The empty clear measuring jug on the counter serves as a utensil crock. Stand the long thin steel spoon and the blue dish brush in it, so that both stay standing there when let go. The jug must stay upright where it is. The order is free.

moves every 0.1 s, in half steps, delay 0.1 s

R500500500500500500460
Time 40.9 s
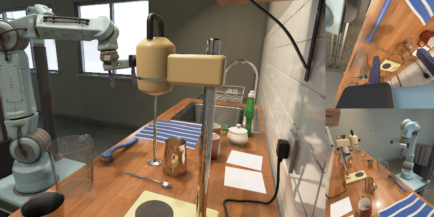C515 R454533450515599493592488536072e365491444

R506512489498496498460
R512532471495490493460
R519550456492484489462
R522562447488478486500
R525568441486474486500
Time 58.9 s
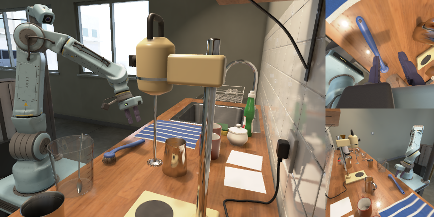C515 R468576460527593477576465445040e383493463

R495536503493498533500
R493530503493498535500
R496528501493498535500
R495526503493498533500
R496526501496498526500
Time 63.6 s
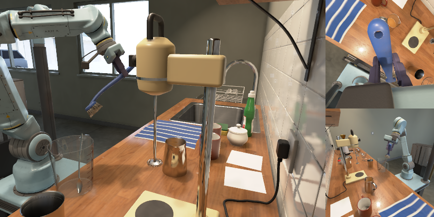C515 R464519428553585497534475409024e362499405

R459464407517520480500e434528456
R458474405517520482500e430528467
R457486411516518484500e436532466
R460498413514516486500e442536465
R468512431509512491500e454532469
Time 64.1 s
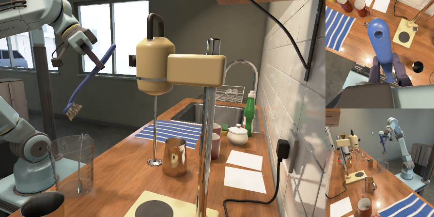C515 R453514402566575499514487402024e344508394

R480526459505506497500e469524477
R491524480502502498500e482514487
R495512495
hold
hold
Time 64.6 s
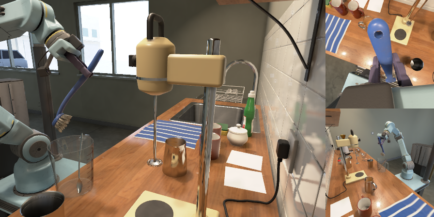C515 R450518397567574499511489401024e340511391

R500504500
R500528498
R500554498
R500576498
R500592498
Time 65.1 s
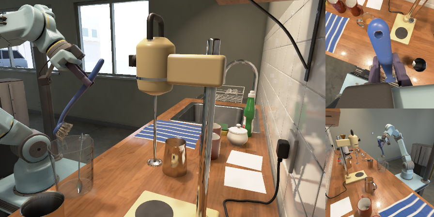C515 R450528396567574499511489401024e337514388

R500602498
R498602500
R498592502
R498578500
R498560500
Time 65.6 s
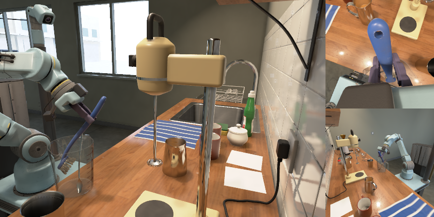C515 R450554396567574499511489401024e334518385

R498542500
R500524500
R500508500
hold
hold
R500500500500500500516
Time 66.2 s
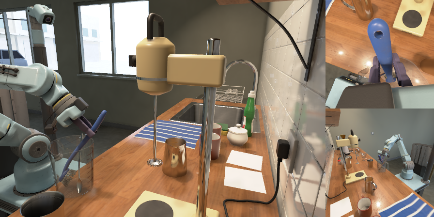C515 R450560396567574499511489401024e335518384

hold
hold
hold
R498496500
R488478502500500502500
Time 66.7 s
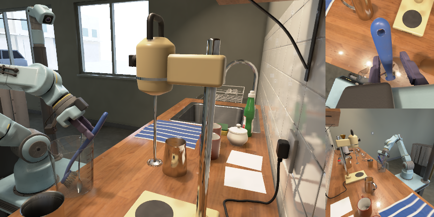C515 R450560396567574499511489401040e334518384

R473456504499500506532
R463436505500500512500
R459424504501500518500
R463424503500500524500
R467428501500500526500
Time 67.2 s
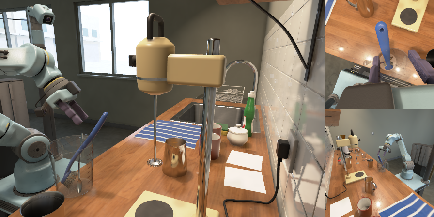C515 R442545397559581499512490401070e331516389

R475444502500500524500
R482458501501500518500
R492478501501500510500
hold
hold
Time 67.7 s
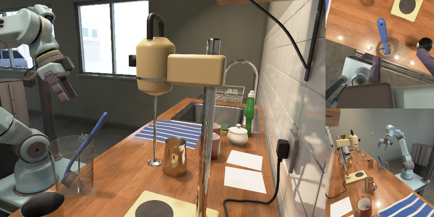C515 R436533397546589500513493401072e334511395

hold
R500500500
hold
hold
hold
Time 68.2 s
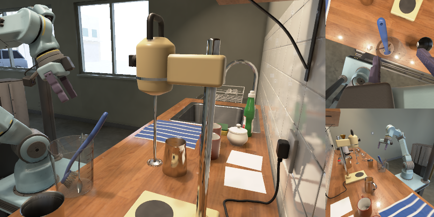C515 R436533397546589500513493401072e334511395

hold
hold
hold
hold
hold
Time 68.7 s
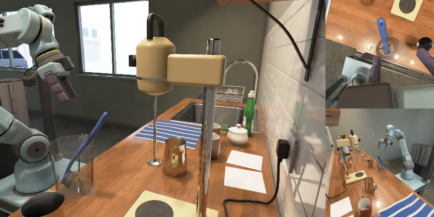C515 R436533397546589500513493401072e334511394

done
